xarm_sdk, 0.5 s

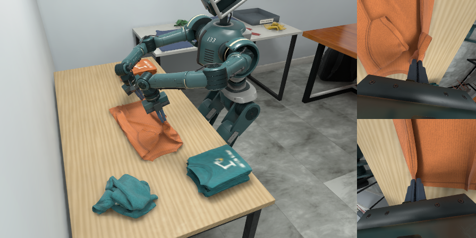R 457 -84 825, -43 -6 -90, 89 14 -43, 2. L 437 239 882, -30 7 -95, -95 2 30, 2. Base. Camera 747 1249 1619, -29 -77 -57, -93 36 0
right.set_servo_cartesian([456.6, -83.8, 825.4, -154.5, -0.2, 98.9])
right.set_gripper_position(18)
left.set_servo_cartesian([436.8, 239.5, 882.0, 162.5, 3.7, -92.5])
left.set_gripper_position(19)
base.move(0.0, 0.0, 0.0)

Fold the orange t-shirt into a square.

right.set_servo_cartesian([470.5, -82.0, 815.4, -148.1, -0.1, 98.9])
right.set_gripper_position(0)
left.set_servo_cartesian([479.8, 245.0, 847.5, 157.4, 2.2, -102.9])
left.set_gripper_position(3)
base.move(0.0, -0.2, 0.0)
